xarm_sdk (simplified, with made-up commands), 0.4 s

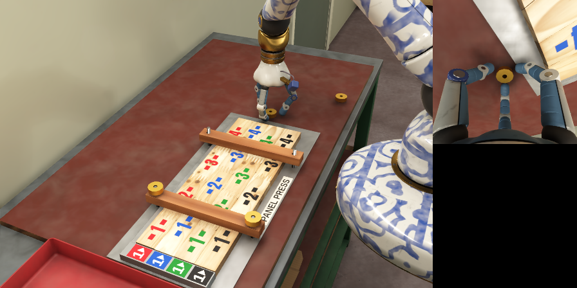R 472 -198 33, 0 1 -100, 90 43 0, 44, tips 0 -30 146, 26 15 146, -26 15 146. Base. Camera 89 854 722, 38 -72 -58, -90 -44 -3
arm.set_servo_cartesian([471.5, -198.4, 32.7, 179.8, -0.4, 115.5])
arm.set_gripper_position(261)
arm.move_thumb(0.0, -30.1, 146.3)
arm.move_index(25.7, 14.6, 145.9)
arm.move_middle(-25.7, 15.2, 146.5)
base.move(0.0, 0.0, 0.0)

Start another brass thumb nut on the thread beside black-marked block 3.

arm.set_servo_cartesian([471.6, -198.8, 31.6, 180.0, -0.3, 115.4])
arm.set_gripper_position(186)
arm.move_thumb(0.0, -23.2, 145.4)
arm.move_index(19.2, 11.3, 144.4)
arm.move_middle(-18.5, 10.6, 144.6)
base.move(0.0, -0.1, 0.0)
